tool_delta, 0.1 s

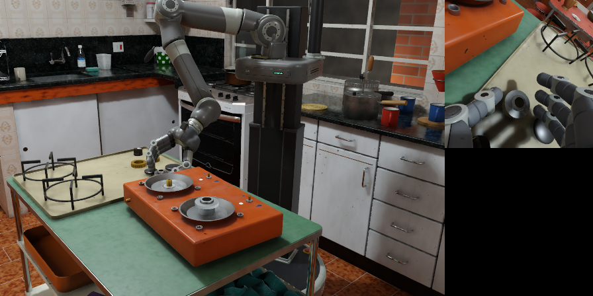R -196 499 1317, -53 61 -59, -85 -37 38, 52, tips 0 -39 176, 30 37 179, 0 37 178, -30 37 179. Base. Camera 545, 0 31 95, 100 -1 0

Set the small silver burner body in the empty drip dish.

R500500500500500500495t500504500i500495500m500495500r500495500
